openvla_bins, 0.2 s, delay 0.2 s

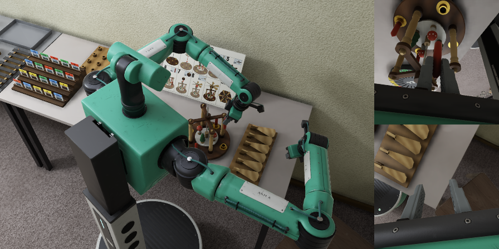R 432 123 1528, -9 27 96, 98 -17 14, 40. L 171 -18 1650, -36 51 78, -27 74 -61, 12. Base. Camera 1473, -1 -64 -77

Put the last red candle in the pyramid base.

128 128 128 128 128 128 92 129 149 151 128 128 128 1 128 128 128
